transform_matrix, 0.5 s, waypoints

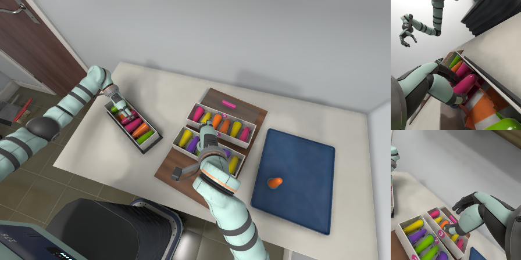R 496 -200 273, 22 31 -93, 92 26 30, 38, tips 13 14 104, 18 64 105, 3 65 105. L 539 197 50, -9 -25 -96, 37 89 -27, 34, tips 13 -16 104, 18 -62 105, 4 -62 105. Base. Camera 317 -292 760, 36 22 -91, 43 -90 -5
right matrix: -0.334 0.917 0.218 0.496 0.915 0.259 0.311 -0.200 0.229 0.303 -0.925 0.273; gripper: 0.038; thumb: 0.013 0.014 0.104; index: 0.018 0.064 0.105; middle: 0.003 0.065 0.105
left matrix: -0.926 0.366 -0.091 0.539 0.377 0.892 -0.251 0.197 -0.011 -0.267 -0.964 0.050; gripper: 0.034; thumb: 0.013 -0.016 0.104; index: 0.018 -0.062 0.105; middle: 0.004 -0.062 0.105
base: 0.000 0.000 0.000

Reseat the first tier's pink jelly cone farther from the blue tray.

right matrix: -0.334 0.917 0.218 0.496 0.914 0.259 0.311 -0.200 0.229 0.303 -0.925 0.273; index: 0.018 0.065 0.105; middle: 0.003 0.066 0.105
left matrix: -0.926 0.366 -0.090 0.538 0.376 0.892 -0.250 0.195 -0.011 -0.266 -0.964 0.046; gripper: 0.025; thumb: 0.013 -0.021 0.104; index: 0.018 -0.057 0.105; middle: 0.004 -0.057 0.105
